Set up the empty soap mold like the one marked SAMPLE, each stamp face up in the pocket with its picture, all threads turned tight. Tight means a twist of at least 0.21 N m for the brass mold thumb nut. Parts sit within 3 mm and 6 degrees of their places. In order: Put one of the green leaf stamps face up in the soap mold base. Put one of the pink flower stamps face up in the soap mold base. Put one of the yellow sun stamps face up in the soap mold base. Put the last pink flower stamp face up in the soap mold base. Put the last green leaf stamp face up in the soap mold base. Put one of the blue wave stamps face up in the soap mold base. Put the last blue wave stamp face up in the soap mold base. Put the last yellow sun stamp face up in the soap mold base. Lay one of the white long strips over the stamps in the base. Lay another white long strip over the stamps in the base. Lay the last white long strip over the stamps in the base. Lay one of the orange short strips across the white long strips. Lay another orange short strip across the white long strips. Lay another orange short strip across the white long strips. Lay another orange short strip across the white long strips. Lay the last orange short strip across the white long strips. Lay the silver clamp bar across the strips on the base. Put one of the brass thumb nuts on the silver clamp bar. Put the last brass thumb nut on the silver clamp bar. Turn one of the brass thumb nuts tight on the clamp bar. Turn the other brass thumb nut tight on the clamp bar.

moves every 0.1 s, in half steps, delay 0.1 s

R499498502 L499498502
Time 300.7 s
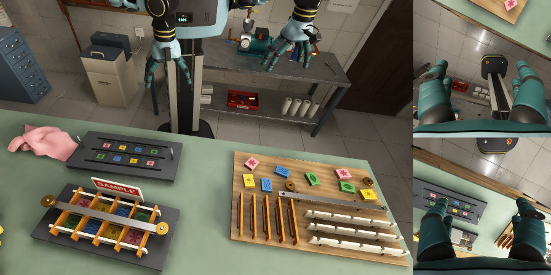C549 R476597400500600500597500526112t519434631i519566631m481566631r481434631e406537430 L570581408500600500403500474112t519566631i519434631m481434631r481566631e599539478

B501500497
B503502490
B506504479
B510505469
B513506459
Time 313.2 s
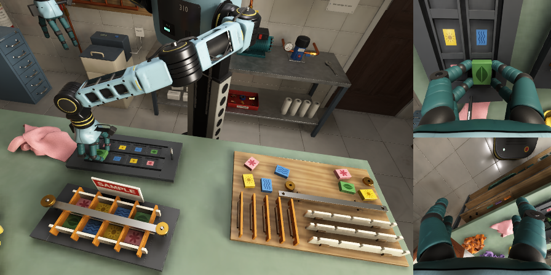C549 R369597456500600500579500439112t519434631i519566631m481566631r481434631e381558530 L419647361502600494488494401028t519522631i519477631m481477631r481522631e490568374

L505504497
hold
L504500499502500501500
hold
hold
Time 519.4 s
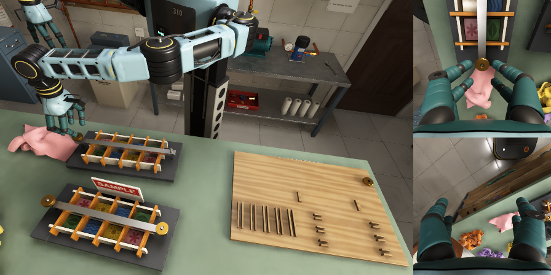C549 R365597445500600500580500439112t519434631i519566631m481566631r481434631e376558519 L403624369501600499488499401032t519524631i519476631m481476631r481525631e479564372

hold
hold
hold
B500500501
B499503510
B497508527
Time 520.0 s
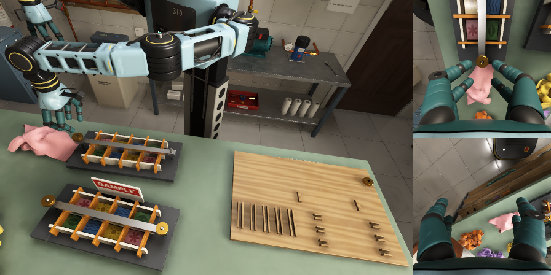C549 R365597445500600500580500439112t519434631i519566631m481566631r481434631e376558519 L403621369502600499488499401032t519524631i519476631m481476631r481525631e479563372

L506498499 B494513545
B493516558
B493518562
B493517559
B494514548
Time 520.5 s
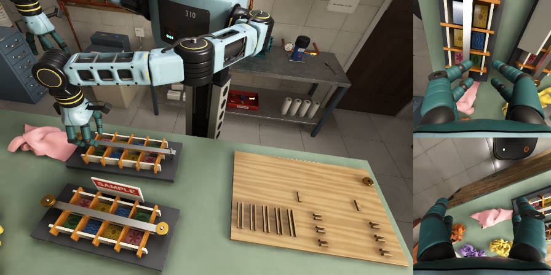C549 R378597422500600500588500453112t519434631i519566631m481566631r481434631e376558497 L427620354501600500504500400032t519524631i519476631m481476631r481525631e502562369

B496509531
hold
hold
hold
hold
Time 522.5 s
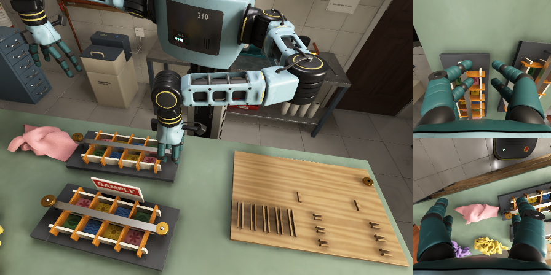C549 R386597410500600500592500462112t519434631i519566631m481566631r481434631e378558485 L488624346500600499485499401032t519524631i519476631m481476631r481525631e564562357

L689516501501534498500
L690516503503534497500
L689516501503534497500
L690516503501534498500
L689516501501534498500
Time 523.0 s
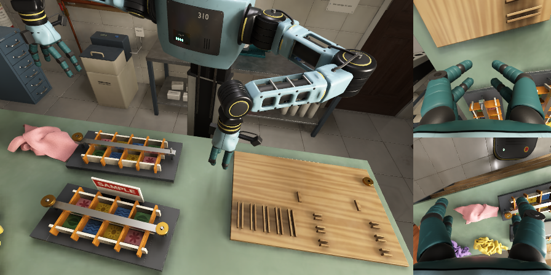C549 R387597410500600500592500462112t519434631i519566631m481566631r481434631e378558485 L525627345500600499463499407032t519524631i519476631m481476631r481525631e597564371

L689516501501534498500
L689516501501534498500
L689518501501534498500
Re499498496 L690518503500534498500e549504622
L689518501500534498500e536506611
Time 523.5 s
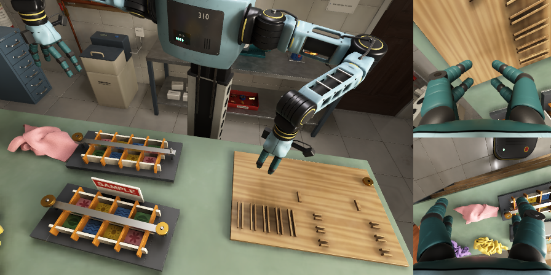C549 R387597410500600500592500462112t519434631i519566631m481566631r481434631e378558485 L561630345500600499442499418032t519524631i519476631m481476631r481525631e617564397

L687518501500534500500e525506597
L688522503502534500500e516504578
L690522503500534498500e510498561
L690524503500532498500e506498542
L689524501500532498500e502502526
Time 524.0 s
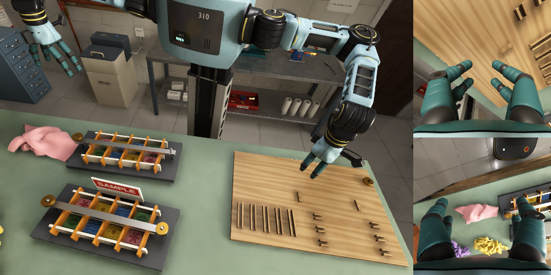C549 R387597410500600500592500462112t519434631i519566631m481566631r481434631e378558484 L598634344499600500425499434032t519524631i519476631m481476631r481525631e622565416

L689526501500534498500e501502504
L685528502500534498500e498504490
L673530503499532496500e496506474
L657530502499528496500e493508463
L626532503499522496500
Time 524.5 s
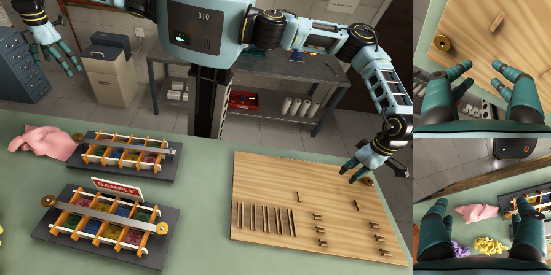C549 R387597410500600500592500462112t519434631i519566631m481566631r481434631e378558484 L634640344499600501412499452032t519524631i519476631m481476631r481525631e623566417

L595532502497516497500
L558522501497510497500
hold
hold
L503500503
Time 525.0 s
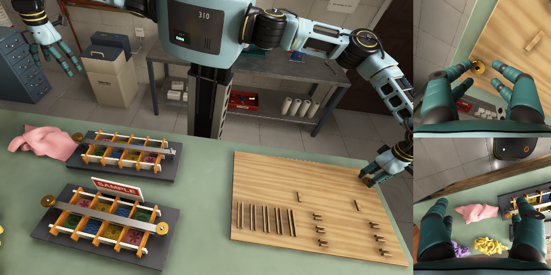C549 R387597410500600500592500462112t519434631i519566631m481566631r481434631e378557484 L652645344499600500408499462032t519524631i519476631m481476631r481525631e621567409

hold
hold
hold
hold
L497498503
hold
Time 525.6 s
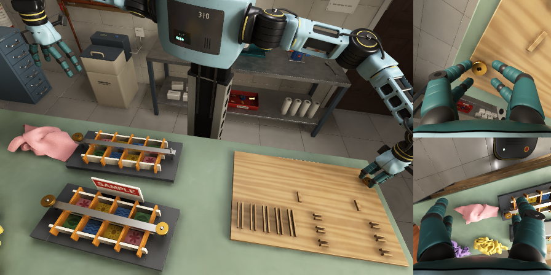C549 R387597410500600500592500462112t519434631i519566631m481566631r481434631e378557484 L653646344500600500407500462032t519524631i519476631m481476631r481525631e621567410

hold
hold
hold
L507514503t500495500i500505500m500505500r500496500
L514530505
L514536505t500495500m500505500
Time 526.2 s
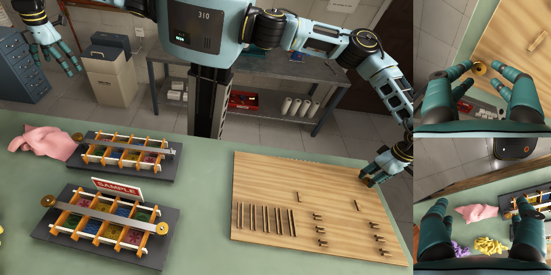C549 R387597410500600500592500462112t519434631i519566631m481566631r481434631e378557484 L653647344500600500407500462027t519522631i519478631m481478631r481523631e621567410

L509530504t500495500i500505500m500505500r500496501
Lt500495500m500505500r500496501
L501508504t500495500i500504500m500505500r500496500
Lt500495500i500504500m500505500r500495500
Lt500495500i500504500m500505500r500494500
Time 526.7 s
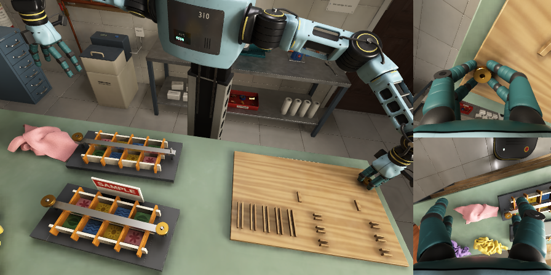C549 R387597410500600500592500462112t519434631i519566631m481566631r481434631e378557484 L654651344500600500407500462014t519514631i519484631m481485631r481518631e620567406

Lt500494500i500504500m500499500
Lt500498500i500504500r500495500
Lt500499499i500505500r500499499
L500498502t500496498i500503499m500506498r500496498
L492482502t500492497i500507497m500511497r500491497
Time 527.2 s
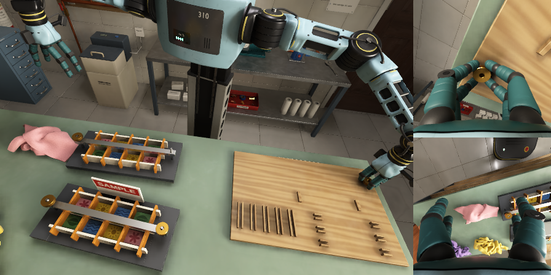C549 R387597410500600500592500462112t519434631i519566631m481566631r481434631e378557485 L654651344500600500407500462007t519512632i519488631m481485631r481513631e620567407

L476460504t500490496i500511494m500515494r500486494
L440448508i500512494m500513495
L402444511i500511495e513494565
L366446515t499493497e511494565
L342450516e507494558
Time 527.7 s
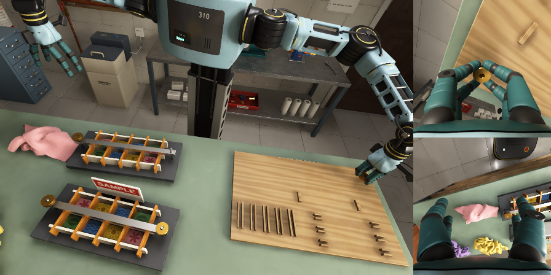C549 R387597410500600500592500462112t519434631i519566631m481566631r481434631e378557484 L644644345500600500407500462001t519508630i519490630m481490630r481510630e622566414

L328456518e504494542
L319462518e502496526
L317464518
L315468518
L316470520
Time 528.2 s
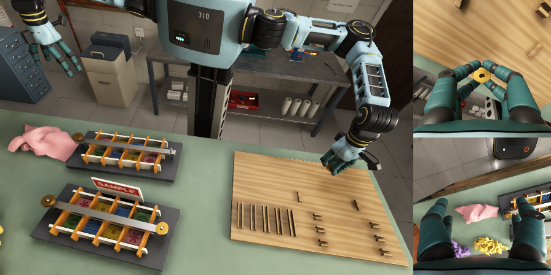C549 R387597410500600500592500462112t519434631i519566631m481566631r481434631e378557484 L611636348501600499407501462001t519508630i519490630m481489630r481510630e623565422

L314472521503498503500e494502450
L316474520e489508429
L316476520
L316476520500500502500
L316478520
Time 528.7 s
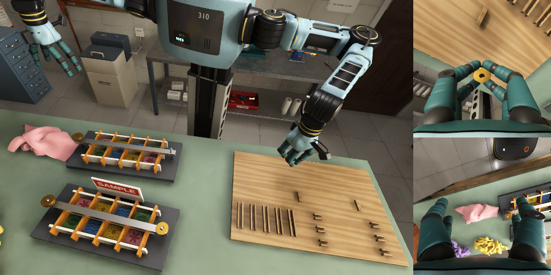C549 R387597410500600500592500462112t519434631i519566631m481566631r481434631e378558484 L574631351501600500408501461001t519508630i519490630m481489630r481510630e622565412

L316480520
L314482521
L313482519
L314484521e383492353
L312486521e363490363
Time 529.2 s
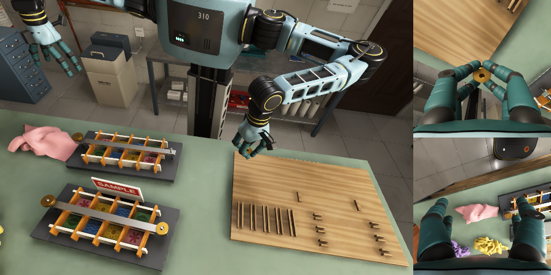C549 R387597410500600500592500462112t519434631i519566631m481566631r481434631e378558484 L538627354501600500408501461001t519508630i519490630m481489630r481510630e611565386

L314488521500498502500e346490378
L314490521e336492397
L316494522
L326500520
L344508520
